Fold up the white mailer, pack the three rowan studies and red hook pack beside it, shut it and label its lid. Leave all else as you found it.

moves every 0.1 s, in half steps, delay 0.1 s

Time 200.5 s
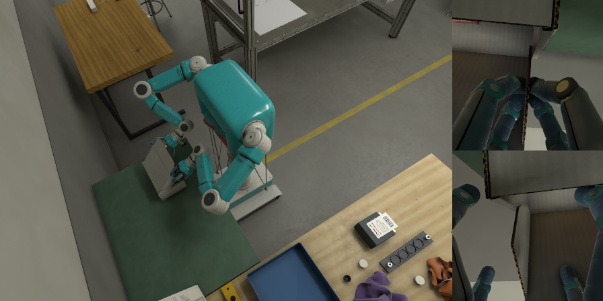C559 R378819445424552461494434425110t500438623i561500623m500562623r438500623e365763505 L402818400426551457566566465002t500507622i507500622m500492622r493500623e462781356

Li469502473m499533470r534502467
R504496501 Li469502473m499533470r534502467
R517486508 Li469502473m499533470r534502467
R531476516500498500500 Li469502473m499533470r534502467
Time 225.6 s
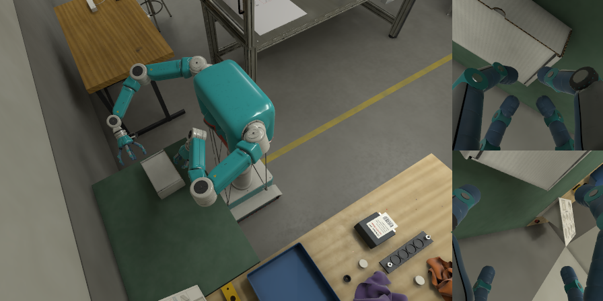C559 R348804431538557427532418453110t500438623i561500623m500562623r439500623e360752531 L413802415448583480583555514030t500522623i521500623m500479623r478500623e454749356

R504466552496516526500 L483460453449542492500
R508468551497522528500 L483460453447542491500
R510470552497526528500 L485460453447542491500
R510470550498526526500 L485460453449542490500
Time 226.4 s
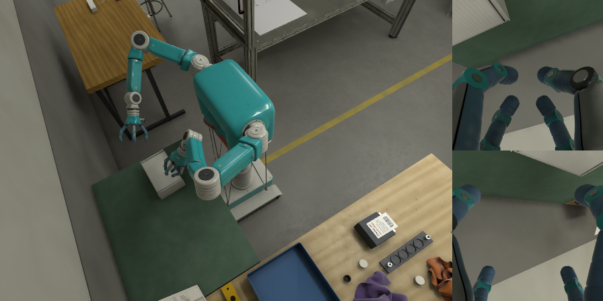C559 R350791451488560420542430442110t500438623i561500623m500562623r439500623e371716550 L405786394438566458569521431030t500522623i521500623m500479623r478500623e463726354

R507454529504528509500e553402470 L485466459457536491500e533468490
R504458524505524505500e543432484 L490472465463530493500
R506462518503522503500e531460501 L491474471466528494500
R508462516503522503500e526472512 L489474469466528494500
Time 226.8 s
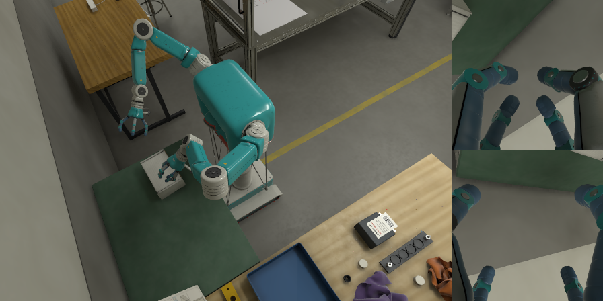C559 R351782457471560426533433433110t500438623i561500623m500562623r439500623e380701547 L402780386431557456550494414030t500522623i521500623m500479623r478500623e471720351

R510454519506526501500e529470517 L489468462460532494500
R513446522506530501500e535466517 L486462455454538493500
R515444524506532501500e540464512 L487460452450542492500
R513442524506534501500e544462507 L486460449449544492500
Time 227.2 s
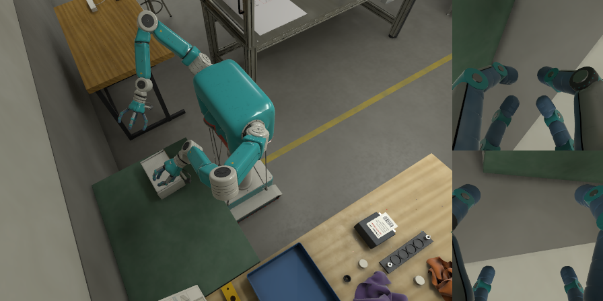C559 R353772461455562436519437425110t500438623i561500623m500562623r439500623e388694551 L399772376422547460524463410030t500522623i521500623m500479623r478500623e482715348

R513442524505534503500e545462503 L483462451447544489500
R513448522505532503500e536470503 L486464455453538491500
R509468515502520500500 L492476473472522495500
hold
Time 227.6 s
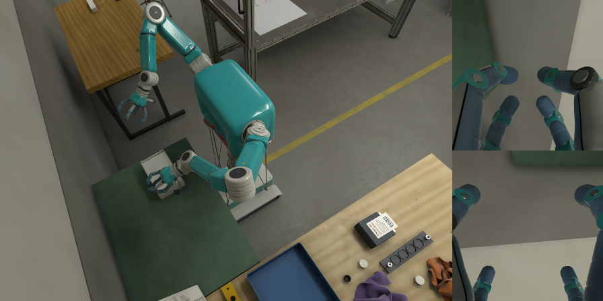C559 R356762466442564449504439421110t500438623i561500623m500562623r439500623e395687552 L396766367415541468498436423030t500522623i521500623m500479623r478500623e493713346

L500498500498502500500
hold
hold
hold
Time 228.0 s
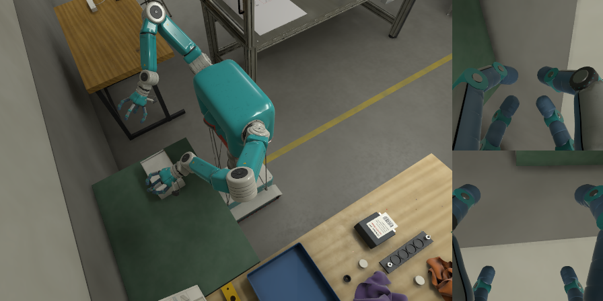C559 R355762466442564449503439421110t500438623i561500623m500562623r439500623e395687552 L396766367414541468497435424030t500522623i521500623m500479623r478500623e493713346

hold
R500498500
hold
R500496500
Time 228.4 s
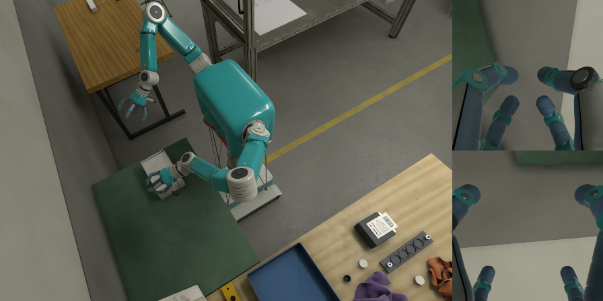C559 R355762466442564449503439421110t500438623i561500623m500562623r439500623e395687552 L396766367414541468498435424030t500522623i521500623m500479623r478500623e493713346

hold
hold
R502498500
B498500499
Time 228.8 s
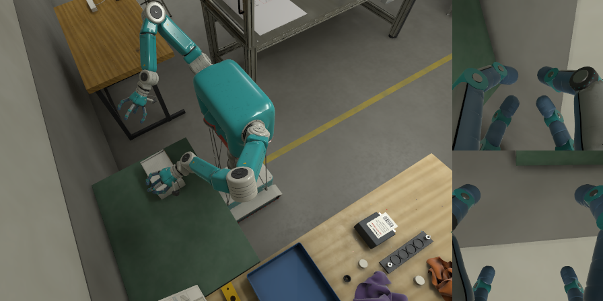C559 R355762466442564449503439421110t500438623i561500623m500562623r439500623e395687552 L396766367414541468498435424030t500522623i521500623m500479623r478500623e493713346

B491500495
B482500490
B474500485
B466500480
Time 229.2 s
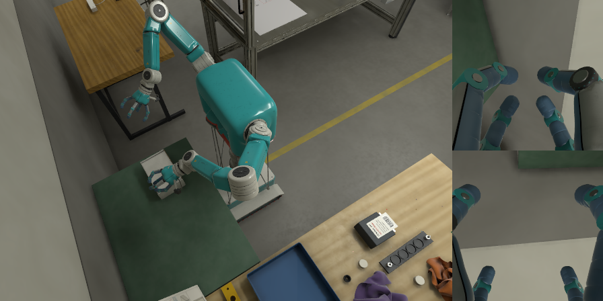C559 R361762472441564450501439421110t500438623i561500623m500562623r439500623e403687557 L400766372414541470496435424030t500522623i521500623m500479623r478500623e497713349

R503496503 L501496502 B458500474
B450500469
B444499465
L505496503 B439499460
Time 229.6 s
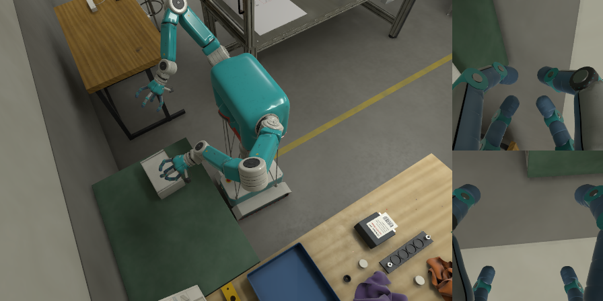C559 R380762489438564454496439421110t500438623i561500623m500562623r439500623e428687572 L412766387412541476491435424030t500522623i521500623m500479623r478500623e508713358

B436499454
R501498502 B433500449
L500498500 B431500445
B431500444
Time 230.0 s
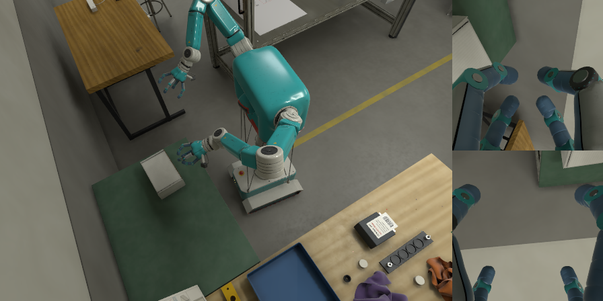C559 R408762512434563460489439421110t500438623i561500623m500562623r439500623e462688589 L430766407410541484484435425030t500522623i521500623m500479623r478500623e522713369

L500498500 B431500442
B433500442
B437500443
B441500445
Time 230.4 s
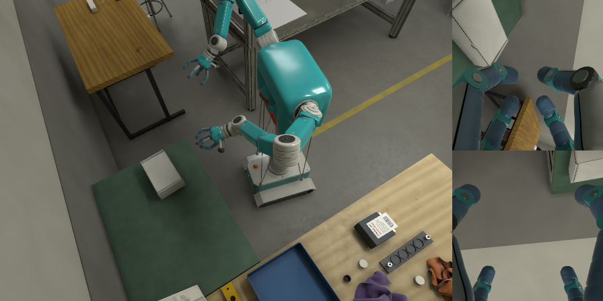C559 R438762533430563467481439423110t500438623i561500623m500562623r439500623e500688604 L449766427409541493477435428030t500522623i521500623m500479623r478500623e536713379

R498498500 B446500448
B453500452
B461499456
R496500499 B469499462
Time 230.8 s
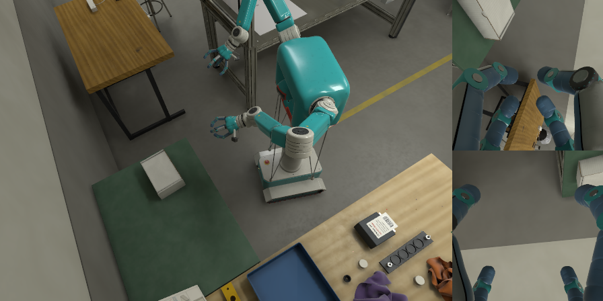C559 R461762547428563473475439425110t500438623i561500623m500562623r439500623e529688613 L464765441409541501471435430030t500522623i521500623m500479623r478500623e546713385

L497500497 B477499466
B486499471
B494499481
R496500499 L496500499 B490498498
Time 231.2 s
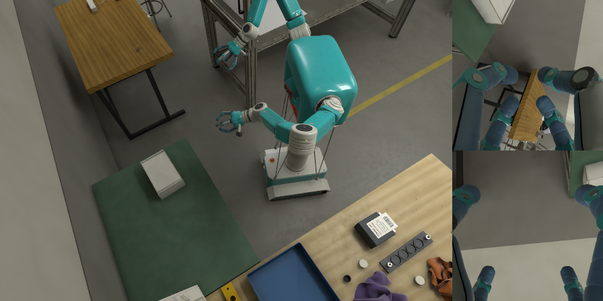C559 R470762554426563477471439426110t500438623i561500623m500562623r439500623e541688617 L467765447409541505467435431030t500522623i521500623m500479623r478500623e547713388

B478498519
B465498532
R516490500 L520488501 B455500540
R506496501 B447501552
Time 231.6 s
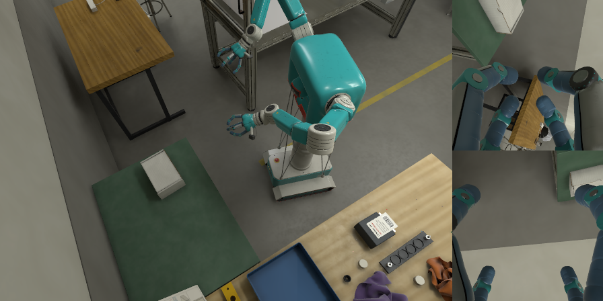C559 R480762545429563469479439424110t500438623i561500623m500562623r439500623e545687615 L489765439409541496474435428030t500522623i521500623m500479623r478500623e575713388

R497500497 B444501564
L499500496500498500500 B446501569
B450503566
B459505557
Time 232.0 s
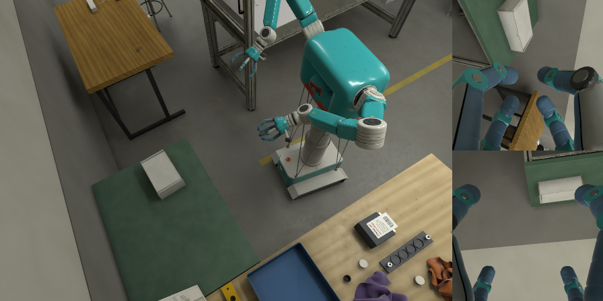C559 R500762534434563459490439421110t500438623i561500623m500562623r439500623e552687612 L524765430410540482486435425030t500522623i521500623m500479623r478500623e616713393

B472506551
R495500497 B486506539
L495502497
R495500503 L495500503
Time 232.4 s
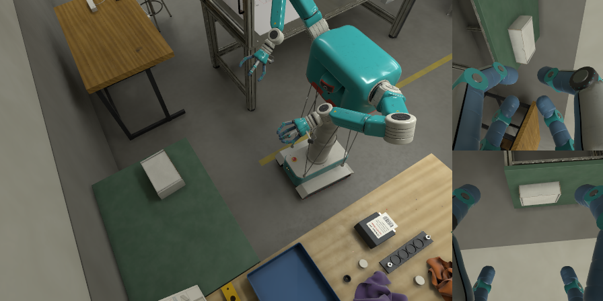C559 R506762525438564454497439421110t500438623i561500623m500562623r439500623e552687608 L539766424412541474492435424030t500522623i521500623m500479623r478500623e634713395

L498496508500502500500
hold
hold
hold
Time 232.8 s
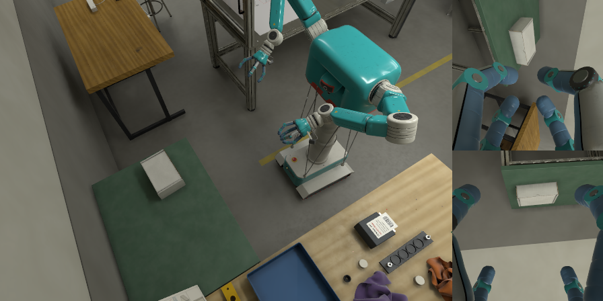C559 R506762525438563453497439421110t500438623i561500623m500562623r439500623e552687608 L539766424412541474492435424030t500522623i521500623m500479623r478500623e635713395

L498498500
hold
hold
B500500500
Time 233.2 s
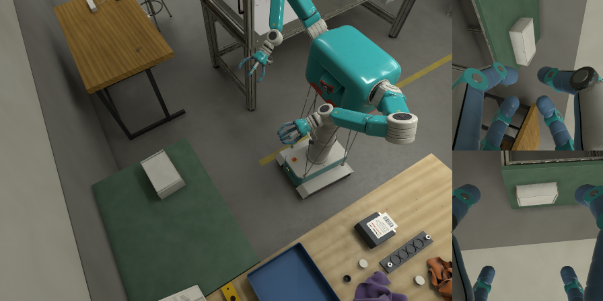C559 R506762525439564453497439421110t500438623i561500623m500562623r439500623e552687608 L539766424412541474492435424030t500522623i521500623m500479623r478500623e635713395

B494500507
B480500521
B466499539
R515490506 L515490506 B455498559
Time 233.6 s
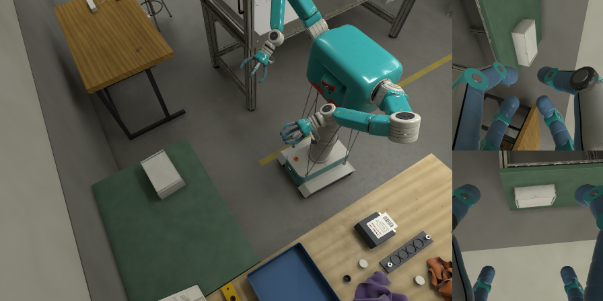C559 R512763524441564451500439421110t500438623i561500623m500562623r439500623e556687609 L549766424413541471495435424030t500522623i521500623m500479623r478500623e647713399

R508494500 L510494502 B447498569
B445499575
L499500498 B448499577
B456500570
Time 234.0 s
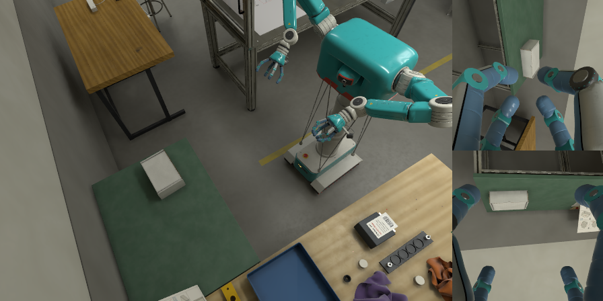C559 R534762518448563442513439422110t500438623i561500623m500562623r439500623e563687608 L586766425419541458507435424030t500522623i521500623m500479623r478500623e686713415

B466502558
B481503542
hold
R494500499 L493502496
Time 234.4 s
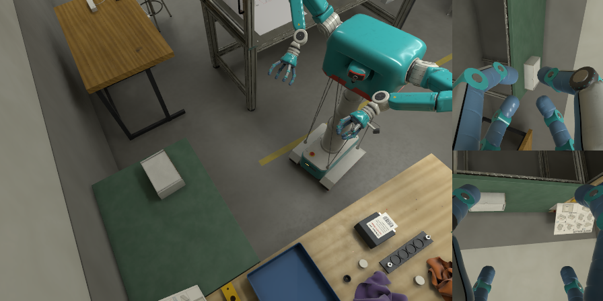C559 R545762511454563438520439423110t500438623i561500623m500562623r439500623e564687604 L606765424423540450514435425030t500522623i521500623m500479623r478500623e705713424

R495500503 L494500501
hold
hold
L502496500
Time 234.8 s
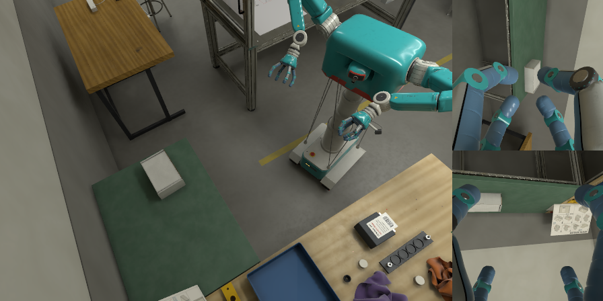C559 R545762511455563437521439423110t500438623i561500623m500562623r439500623e564688604 L606766424424541450515435425030t500522623i521500623m500479623r478500623e706713425

hold
hold
hold
Rt500501500i499500500m500499500r501500500 L503498495498500500500 B500500500
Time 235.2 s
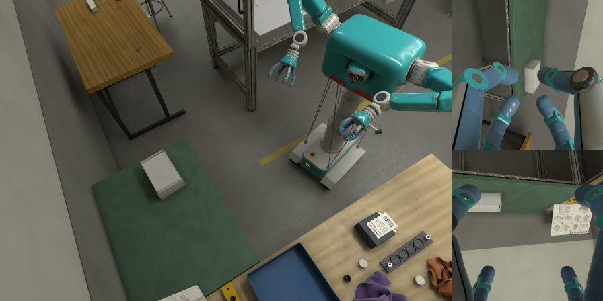C559 R544762510455564437521439423110t500438623i561500623m500562623r439500623e564688603 L606766424424541450515435425030t500522623i521500623m500479623r478500623e706713425

Rt500510500i490500500m500490500r509500500 L505502456493506496500
Rt500512500i488500500m500487500r512500500 L508508417485510492500
Ri488500500m500487500r512500500 L514514400483512492500
Rt500506500i488500500m500488500r512500500 L520518400483512492500
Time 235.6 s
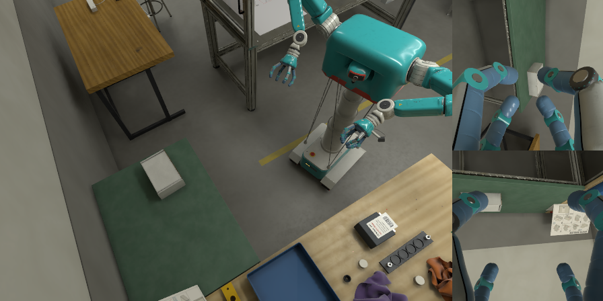C559 R544762510455564437521439423089t500449623i551500623m500551623r449500623e564688603 L608768409423540451508429430030t500522623i521500623m500479623r478500623e713716423

Rt500504500i488500500m500488500r512500500 L533524407483510492500
Rt500504500i488500500m500488500r512500500 L544534414483510492500
Rt500506500i488500500m500488500r512500500 L549540417485510492500
Rt500507500i488500500m500488500r512500500 L552540422487508493500
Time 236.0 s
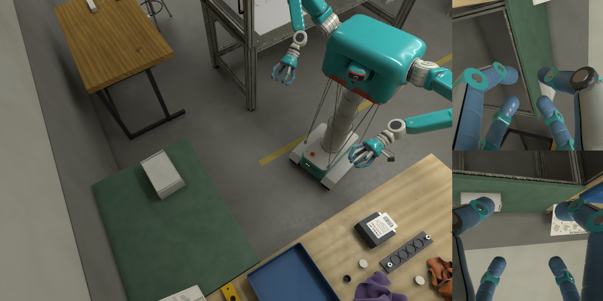C559 R544762510455564437521439423071t500454623i538500623m500538623r461500623e564688603 L616775389421539452498421439030t500522623i521500623m500479623r478500623e722723422

Rt500511500i488500500m500488500r512500500 L558542432487508495500
Rt500512500i488500500m500488500r512500500 L565548436487508495500
Rt500512500i488500500m500488500r512500500 L570550443489508495500
Rt500513500i488500500m500488500r512500500 L570550449491508496500
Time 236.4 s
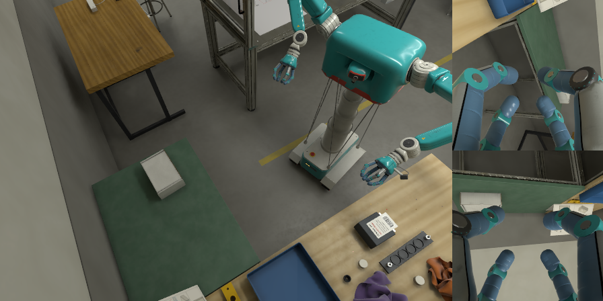C559 R544762510455564437521439423045t500467623i525500623m500525623r475500623e564688603 L630786375420538454490415447030t500522623i521500623m500479623r478500623e732733422

Rt500513500i490500500m500490500r511500500 L561542459491506496500
Rt500513500i494500500m500495500r506500500 L549534467493504496500
Rt500504499i497500499m500497499r504500499 L542530473493504496500
Rt500507497i487500495m500488495r512500495 L541528477494504499500
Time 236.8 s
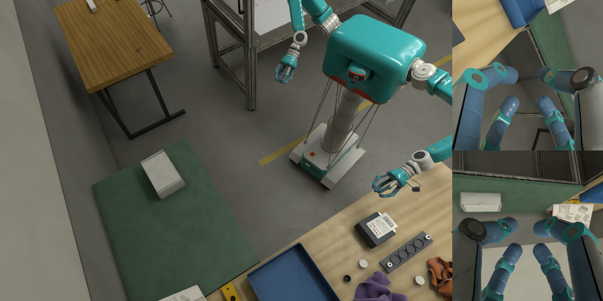C559 R544762510455564437521439423022t500481623i516500623m500517623r484500623e564688603 L641794366419538455485413453030t500522623i521500623m500479623r478500623e740742423

Rt500502499i498500499m500498499r503500499 L542528481494504499500
Rt500508497i490500495m500491495r510500495 L539526485494504499500
Rt500512495i487500492m500487492r514500492 L538524487494502499500
Rt500499501i502500501m500503501r498500501 L543528486495502497500
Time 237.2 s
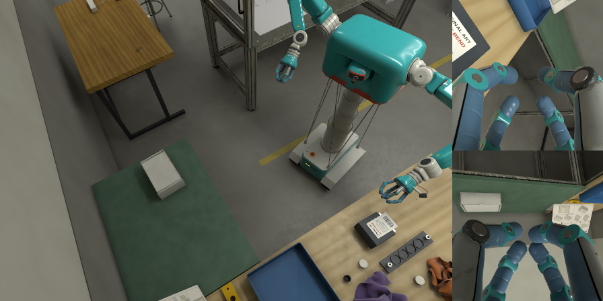C559 R544762510455564437521439423007t500488620i507500619m500508619r493500619e564688603 L649801363419538455482411458030t500522623i521500623m500479623r478500623e747755426

Rt500501500i497500499m500497499r503500499 L552534482493504496500
Rt500494503i508500504m500507504r492500504 L563542478493504496500
Rt500501500i499500500m500498500r501500500 L572548476491504496500
Rt500506497i493500496m500492496r507500496 L578552474489506495500
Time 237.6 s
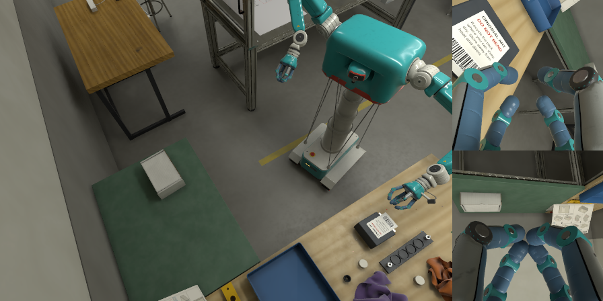C559 R544762510455564437521439423012t500486622i510500621m500511621r490500621e564688603 L662810358418538457477410463030t500522623i521500623m500479623r478500623e754772432

Rt500508496i489500494m500489494r511500494 L561540480492504498500
Rt500498502i506500503m500506503r493500503 L527516492
L504500499498500500500
Ri508500504
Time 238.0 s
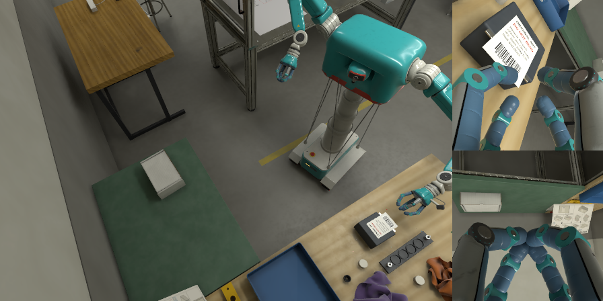C559 R544762510455564437521439423010t500488622i510500621m500512622r490500622e564688603 L670816356418537457475409467030t500522623i521500623m500479623r478500623e755781436

hold
Rm500501500 L499508498512496509500
L494524490529488524500
L491534485541482533500
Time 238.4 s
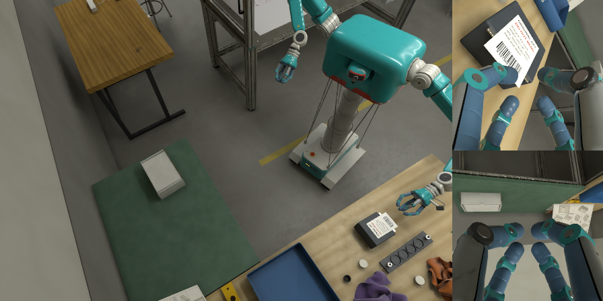C559 R544762511455564437521439423015t500486623i514500623m500515623r485500623e564688603 L669818355417535457484411457030t500522623i521500623m500479623r478500623e753784436

L491538485545480534500
L487536486540480530500
L481530485535484527500
L477522484524490518500
